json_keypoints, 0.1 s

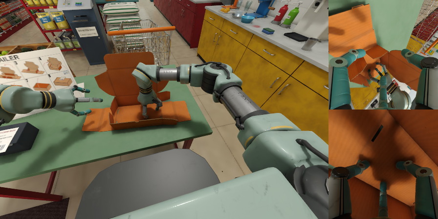R 537 -45 16, 0 0 -100, -4 100 0, 66, tips 0 -44 146, 36 21 145, -33 19 145. L 563 213 135, 50 -54 -67, 86 29 41, 92, tips 0 54 146, 46 -27 146, -47 -27 146. Base. Camera 96 -18 547, 62 -16 -77, -25 -97 0
{"right": {"points": [536.8, -44.5, 136.5, 538.7, -88.0, 16.6, 535.6, -1.9, 16.3], "thumb": [0.0, -44.1, 146.3], "index": [35.6, 21.3, 145.2], "middle": [-32.6, 19.0, 145.4]}, "left": {"points": [502.6, 278.3, 215.5, 611.2, 229.5, 157.7, 514.8, 197.0, 111.8], "thumb": [0.0, 54.2, 146.5], "index": [46.2, -26.9, 146.4], "middle": [-46.5, -27.0, 146.3]}, "base": [0.0, 0.0, 0.000]}

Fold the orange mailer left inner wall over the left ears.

{"right": {"points": [536.0, -46.0, 122.2, 537.9, -92.0, 2.3, 534.4, -0.3, 2.1], "thumb": [0.0, -43.8, 146.6], "index": [37.1, 21.7, 146.4], "middle": [-37.5, 21.7, 146.4]}, "left": {"points": [509.8, 331.7, 182.9, 618.4, 282.8, 125.1, 522.0, 250.3, 79.2], "thumb": [0.0, 53.9, 146.1], "index": [46.1, -26.8, 146.4], "middle": [-46.8, -27.1, 146.3]}, "base": [0.1, 0.1, 0.000]}
